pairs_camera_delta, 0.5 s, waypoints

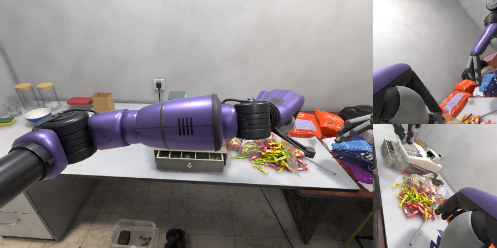R 731 115 801, -12 77 63, -65 -54 54, 168, tips 26 -19 216, 37 182 218, 7 183 219, -22 184 213, -49 181 180. L 366 20 732, 36 48 80, -53 81 -24, 0, tips 26 -68 218, 29 -93 221, 11 -79 109, -18 -75 98, -39 -73 89. Camera 680, 0 -85 -52

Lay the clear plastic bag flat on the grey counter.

R: position x=+0 y=-1 z=+0 rotation rx=+0.1 ry=+0.1 rz=+0.0 thumb thumb_x=+0 thumb_y=+0 thumb_z=+0 index index_x=+0 index_y=+0 index_z=+0 middle middle_x=+0 middle_y=+0 middle_z=+0 ring ring_x=+0 ring_y=+0 ring_z=+0 little little_x=+0 little_y=+0 little_z=+0 | L: position x=-173 y=-69 z=+2 rotation rx=+2.3 ry=+2.5 rz=-0.9 thumb thumb_x=+2 thumb_y=-14 thumb_z=-5 index index_x=+3 index_y=+16 index_z=-5 middle middle_x=+0 middle_y=+0 middle_z=+0 ring ring_x=+0 ring_y=+0 ring_z=+0 little little_x=+1 little_y=+0 little_z=+0
